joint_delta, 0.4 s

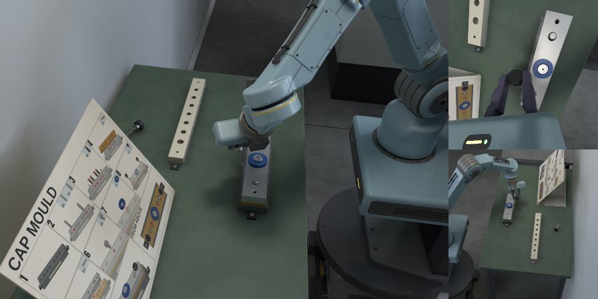R joints -26 32 23 99 -65 81 -70, 482 261 115, 21 -43 -88, -91 -42 -1, 24. Torso joints 295. Camera 470 983 724, 6 -75 -66, -99 -12 5

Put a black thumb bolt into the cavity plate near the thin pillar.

R292529406533244642513476
